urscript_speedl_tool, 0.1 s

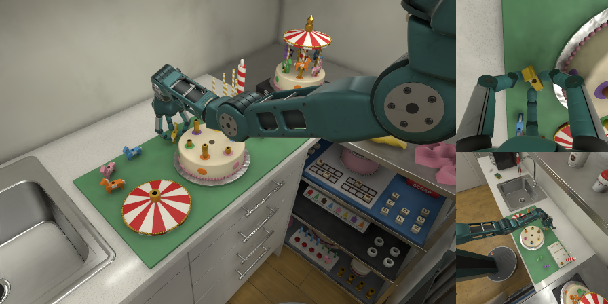R -167 609 787, 5 100 6, 40 3 -92, 32, tips 0 -24 152, 21 12 152, -21 12 152. Base. Camera 654, 2 66 75, 100 -2 0

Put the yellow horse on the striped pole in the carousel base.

speedl(in_tool([0.000, 0.000, 0.000, 0.00, 0.00, 0.00]), a=5)
rq_move(213)
set_thumb([0.000, 0.020, 0.000])
set_index([-0.024, -0.008, 0.000])
set_middle([0.015, -0.019, 0.000])
set_base([0.000, 0.000, 0.00])
